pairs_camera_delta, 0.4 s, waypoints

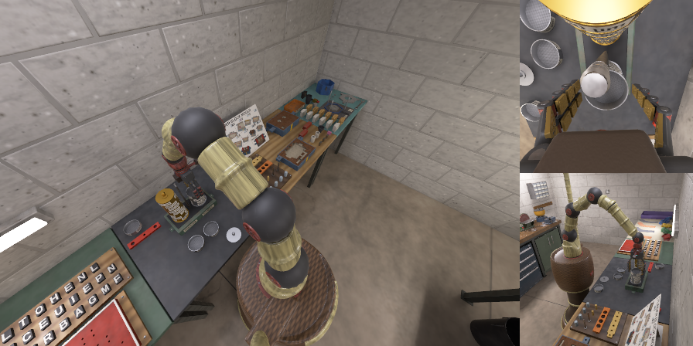R -359 92 936, 0 62 78, -77 -50 40, 96. Base. Camera 961, 0 -62 -79

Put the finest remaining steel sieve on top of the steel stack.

position x=-14 y=-30 z=-20 rotation rx=+0.3 ry=-0.2 rz=+0.3 | base forward=+0 left=+0 turn_left=+0.0
